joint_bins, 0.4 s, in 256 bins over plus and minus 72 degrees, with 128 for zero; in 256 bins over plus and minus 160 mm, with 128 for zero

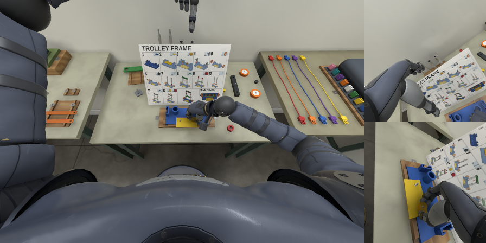R joints 31 39 -58 120 39 -64 14, 415 -61 44, -1 0 -100, 62 78 -1, 18, tips 14 30 124, 24 63 125, 6 63 125, -10 41 57, -21 40 52. L joints 108 12 -77 87 71 -97 72, 556 -27 425, 0 0 -100, -100 0 0, 96, tips 15 12 123, 21 -106 124, 4 -106 125, -13 -107 122, -28 -104 102. Torso joints 642. Base. Head 0 63. Camera 113 -1 613, 45 0 -89, 0 -100 0

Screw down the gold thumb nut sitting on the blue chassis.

116 117 133 134 93 105 166 56 125 115 132 128 137 130 128 135 130 129 128 129 128 128 128 128 128 128 128 128 128 128 255 128 128 128 128 128 128 128 128 128 128 128 128 128 128 128 128 128 128 128 128 128
